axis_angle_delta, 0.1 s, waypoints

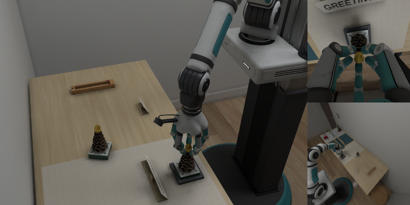R 479 385 121, 0 0 -100, -87 -50 0, 30, tips 0 -23 147, 21 -7 147, 14 19 146, -14 18 147, -21 -7 147. Base. Camera 785 1111 891, -20 -77 -60, -97 25 0

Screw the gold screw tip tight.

position: 0.0 -0.1 0.1; rotation: 0.17 -0.15 0.97 0.4; gripper: 3.0; thumb: 0.0 -0.1 0.0; index: 0.0 0.0 -0.1; middle: 0.0 0.0 0.0; ring: 0.0 0.1 0.0; little: 0.0 0.0 0.0
base: 0.0 -0.1 0.0
